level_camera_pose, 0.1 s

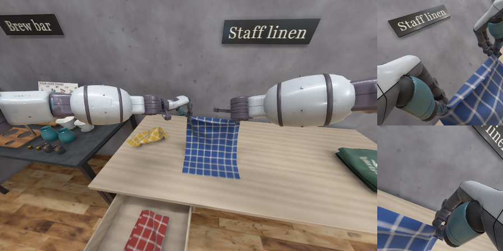R 268 388 596, 18 93 31, 42 -36 83, 0, tips 18 55 151, 32 68 154, 6 68 154. L 2 372 640, 40 84 37, -60 55 -58, 0, tips 21 -49 153, 31 -61 155, 11 -63 156. Base. Head 9 35. Camera 1465, 0 58 81, 100 0 0
R567597399518593531542464583000t500500500i500500500m500500500 L501593410540584537440555442000t500500500i500500500m500500500 B500500500 E500500

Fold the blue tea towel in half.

R568602405517593532542463583000t507532484i496476488m501488494 L502598416540584538440555442000t505460480i497526487m495516491
